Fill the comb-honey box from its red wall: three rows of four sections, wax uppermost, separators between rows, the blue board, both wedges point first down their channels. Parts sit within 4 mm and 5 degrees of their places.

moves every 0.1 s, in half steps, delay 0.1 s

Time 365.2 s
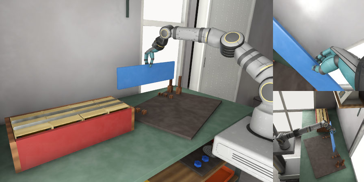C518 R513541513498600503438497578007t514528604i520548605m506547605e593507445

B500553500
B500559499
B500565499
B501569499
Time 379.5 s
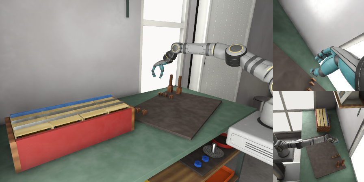C518 R533562537496600503420495559030t513518605i520560606m505561605e613520468

B500437500
B500442500
B500446501
B500451501
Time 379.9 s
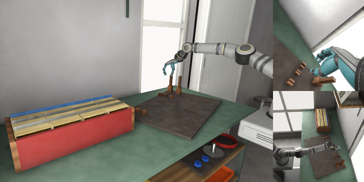C518 R553562553496600503420495559030t513518605i520560606m505561605e634520484

B500456500
B500462500
B500467500
B500473500
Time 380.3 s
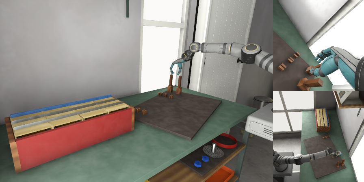C518 R566562563496600503420495559030t513518605i520560606m505561605e648520495

B501479500
B501485500
B500491500
hold
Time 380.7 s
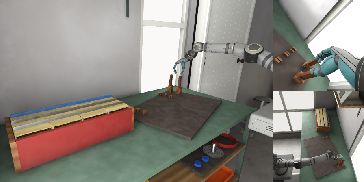C518 R572562568496600503420495559030t513518605i520560606m505561605e655520501

hold
hold
hold
hold
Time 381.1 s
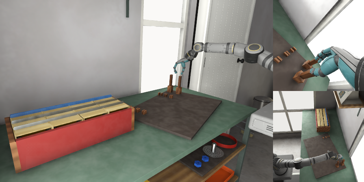C518 R573562568496600503420495559030t513518605i520560606m505561605e656520502

R514508512502500501500
R523518520501500503500
R528528523
R522534517501500503500
R513536509
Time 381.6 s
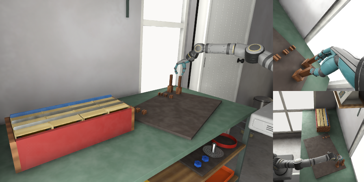C518 R575564570495600504420494559030t513518605i520560606m505561605e658521503

R507536504
R503528502
R502516501
hold
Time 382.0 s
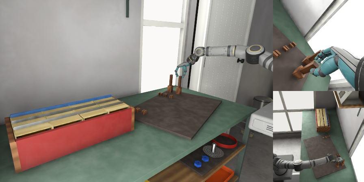C518 R576570571494600504420493559030t513518605i520560606m505561605e660522504

hold
hold
Rt500505500i500496500m500498500
Rt500507500i500494500m500495500
Ri500494500
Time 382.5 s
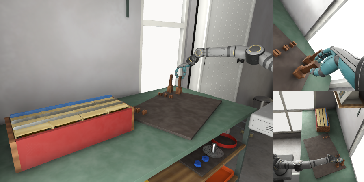C518 R576571572494600504420493559027t513520605i520558606m505560605e660522504

Rt499506499i500494499m500495500
Rt499505499i500494499m500495500
Rt500505500i500495500m500495500
Ri499496500m500495500
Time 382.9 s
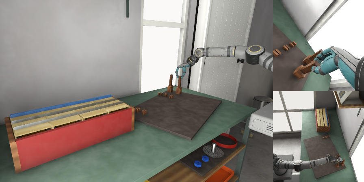C518 R576571571494600504420493559013t512527604i521551605m505553605e660522504

Rt500498500i499501500m500495500
Rt501503498i499498499m500499499
Rt501509497i499497499m500499499
Rt501513496i499495498m500498498
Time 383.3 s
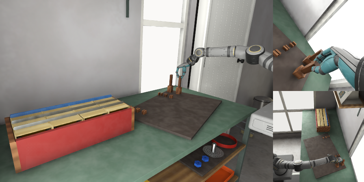C518 R576570571494600504420493559012t513526605i520551605m505550605e660522504

Rm500496498
Rt501510497i499494498
hold
hold
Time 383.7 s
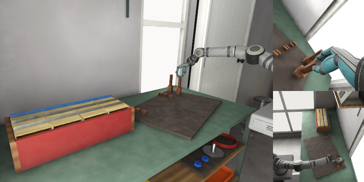C518 R576571571494600504420493559010t513528604i520550605m505551605e660522504

hold
R500496500
R500480500
R500458500
R503432499503500502500
R503412499504500505500
